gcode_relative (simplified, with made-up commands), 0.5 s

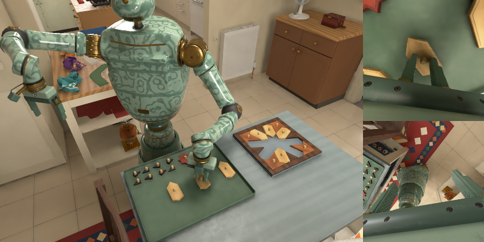R 424 -249 1120, 0 0 -100, 0 -100 0, 110. L 366 339 830, 0 -1 -100, 9 100 -1, 27. Base. Camera 998 463 1670, -74 -23 -63, -26 96 -5

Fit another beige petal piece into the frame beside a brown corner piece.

T2 G91 G1 X0.5 Y-0.1 Z-0.5 A0.0 B0.0 C0.0 S0.0
